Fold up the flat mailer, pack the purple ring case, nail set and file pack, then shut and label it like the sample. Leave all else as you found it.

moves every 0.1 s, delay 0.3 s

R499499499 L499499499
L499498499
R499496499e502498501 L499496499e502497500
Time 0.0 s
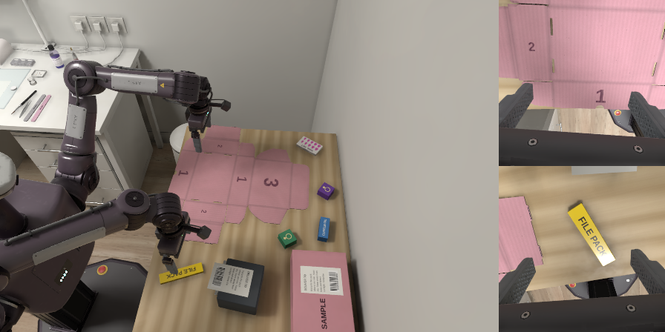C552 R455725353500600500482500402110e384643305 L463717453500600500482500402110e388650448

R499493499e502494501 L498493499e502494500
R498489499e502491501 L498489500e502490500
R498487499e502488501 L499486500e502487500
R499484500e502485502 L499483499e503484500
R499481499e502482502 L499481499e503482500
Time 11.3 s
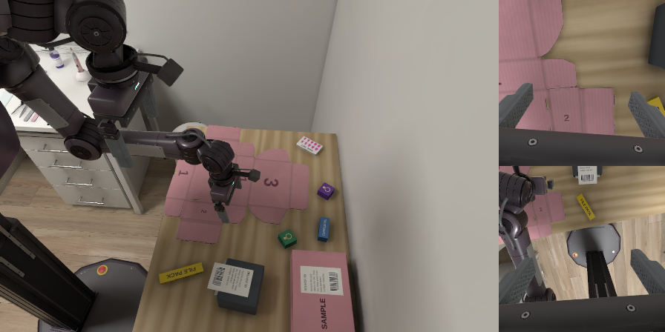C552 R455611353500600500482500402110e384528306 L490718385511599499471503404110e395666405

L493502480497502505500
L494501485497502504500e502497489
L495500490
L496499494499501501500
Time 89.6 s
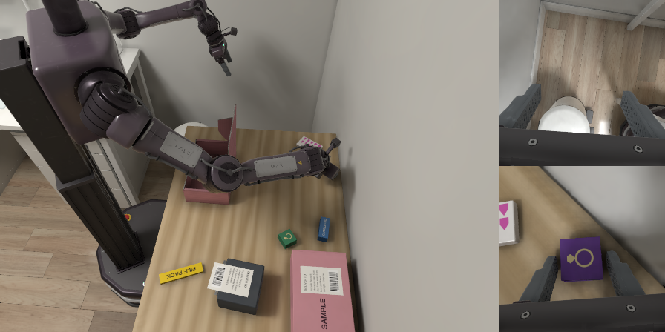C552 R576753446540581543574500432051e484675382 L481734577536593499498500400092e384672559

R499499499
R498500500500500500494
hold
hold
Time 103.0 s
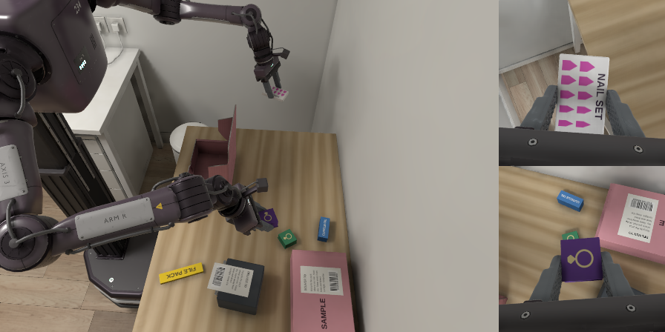C552 R511696362556581517529500404042e403639317 L527715512531593483451500413055e432645537

R453514522500505500500
R453514522500505500500
R454513522500505500500e486496497
R455514522500505500500
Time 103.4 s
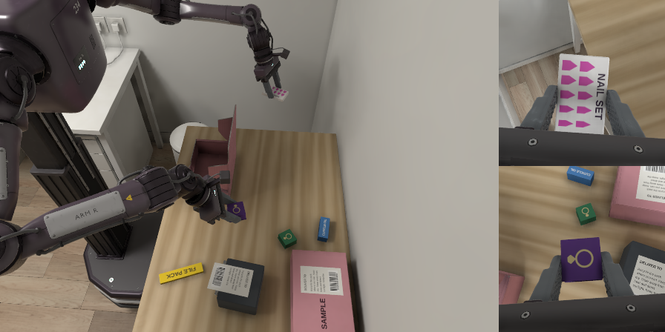C552 R491703371558581512521500402042e392636313 L528715512531593483451500413055e432645537

R459514524501505500500
R466514528501505500500
R473514531500505499500
R481515536500505499500
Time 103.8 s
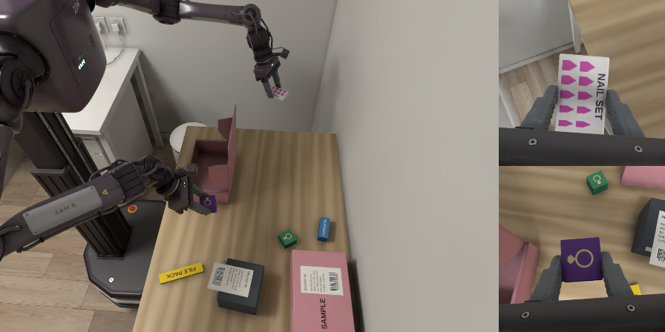C552 R471709381558581507513500401042e385634312 L527715512531593483451500413055e432644537

R489515540500506499500
R496515544499506500500e530546542
R501515546499505500500e538541548
R504515548500505500500e537535553
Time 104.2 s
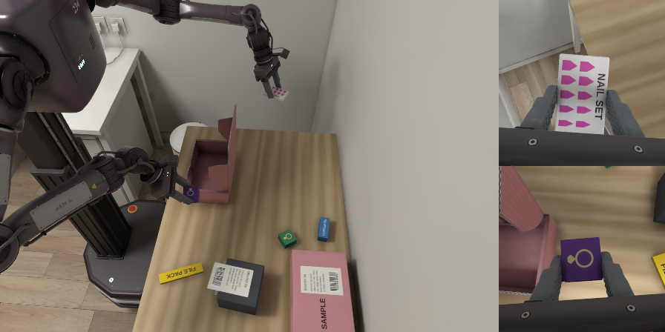C552 R459716395559581504506501400042e382646319 L527715512531593483451500413055e432644536

R503515549500505500500
R503515549500505500500
R502514545500505500500
R501507528
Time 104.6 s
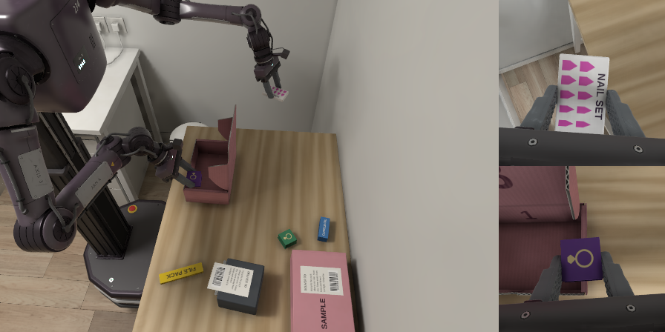C552 R459723416559581499498500400042e397665340 L528716512531593483451500413055e432645536

hold
hold
hold
hold
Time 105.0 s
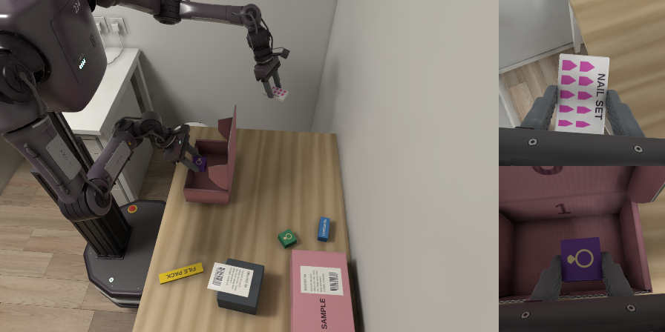C552 R460729434558581494491499400042e405672361 L527716512531593482451500413055e432645537

R498499501
R504506501500500499500
R515519501
R521529499
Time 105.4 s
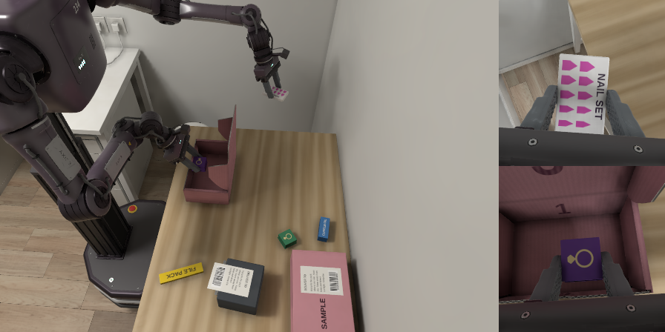C552 R460729433558581495491500400042e405672361 L527715512531593483451500413055e432645537

R523533497501500500500
R521532497
R516528498
R510522498
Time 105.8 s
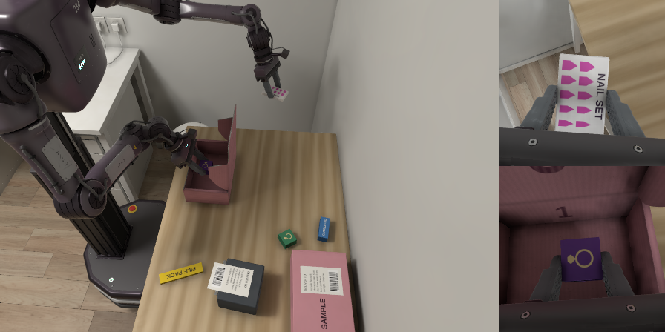C552 R466736434559581494491499400042e400674363 L527715512531593482451500413055e432645537

R504516498
R500510499
hold
hold
